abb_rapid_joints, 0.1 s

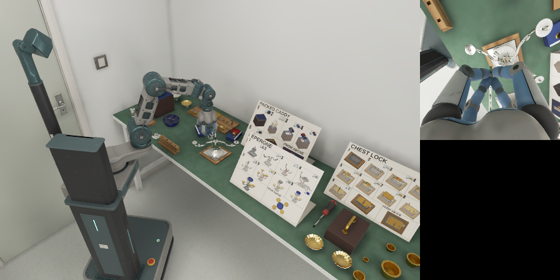R joints 52 8 16 101 1 64 41, 348 -452 975, -2 2 -100, -20 -98 -1, 7, tips 0 -13 157, 20 0 156, 0 12 155, -7 0 155. Torso joints 581. Base. Camera -1013 -677 2001, 78 12 -62, 15 -99 0
MoveAbsJ [51.7,8.1,16.0,101.1,0.9,64.4,41.2], vmax, fine, tool0;
g_MoveTo 6.6;
Set_thumb [0.0,-13.3,157.2];
Set_index [19.9,0.0,156.0];
Set_middle [0.0,12.4,154.5];
Set_ring [-6.7,0.0,154.7];
Set_torso [581.0];
Set_base [0.0,0.0,0.0];

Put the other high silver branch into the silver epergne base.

MoveAbsJ [52.0,11.6,20.2,95.0,0.4,65.1,53.0], vmax, fine, tool0;
g_MoveTo 0.0;
Set_thumb [0.0,9.3,143.1];
Set_index [-8.8,0.0,138.2];
Set_middle [0.0,-12.6,137.3];
Set_ring [19.5,0.0,136.1];
